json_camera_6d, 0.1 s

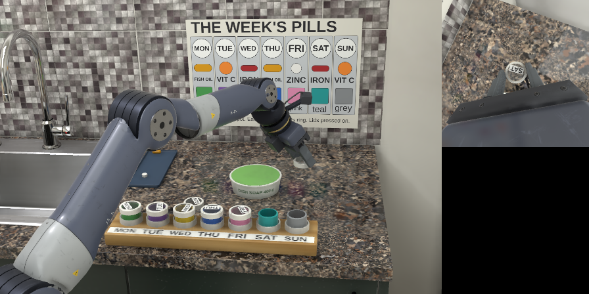R 193 26 1481, 51 62 59, 54 31 -78, 45. Base. Camera 1535, -4 -92 -39
{"arm": {"position": [0.193, 0.026, 1.481], "rotation": [0.669, -0.722, 0.176, 0.538, 0.307, -0.785], "gripper": 0.045}, "base": [0.000, 0.000, 0.000]}

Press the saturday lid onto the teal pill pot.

{"arm": {"position": [0.174, 0.027, 1.436], "rotation": [0.693, -0.704, 0.152, 0.501, 0.320, -0.804], "gripper": 0.041}, "base": [0.000, 0.000, 0.000]}
